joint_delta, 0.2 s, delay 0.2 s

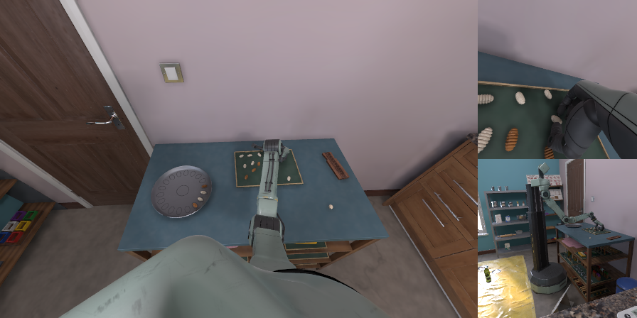R joints -45 31 73 -16 -71 27, 604 465 825, -1 0 -100, 95 31 -1, 8, tips 22 37 128, 23 76 131, 8 52 90, -14 48 80. Torso joints 626. Base. Camera 74 63 1602, 37 53 -76, 82 -58 0

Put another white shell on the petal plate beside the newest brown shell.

R498496501497505503493t500504500i500492500m500500500r500500500
